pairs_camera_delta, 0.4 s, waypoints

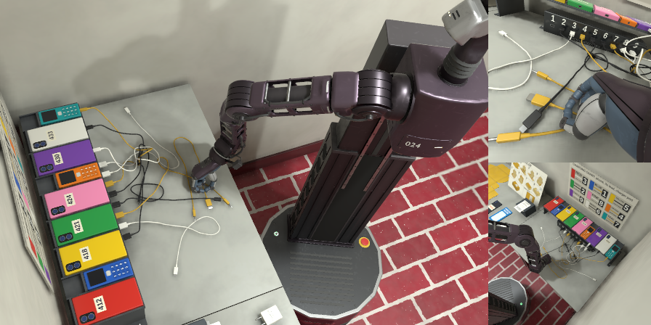R -124 92 1645, -1 83 56, -97 14 -22, 0, tips 15 32 91, 16 43 92, 6 37 56, -8 34 51, -18 33 46. Base. Camera 1450, 12 -52 -84

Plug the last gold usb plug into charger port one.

position x=-1 y=-1 z=+1 rotation rx=+0.0 ry=+0.0 rz=+0.1 thumb thumb_x=+0 thumb_y=-2 thumb_z=-1 index index_x=+0 index_y=+3 index_z=-1 middle middle_x=+0 middle_y=+0 middle_z=+3 ring ring_x=-1 ring_y=+0 ring_z=+2 little little_x=+0 little_y=+0 little_z=+1 | base forward=+0 left=+0 turn_left=+0.0
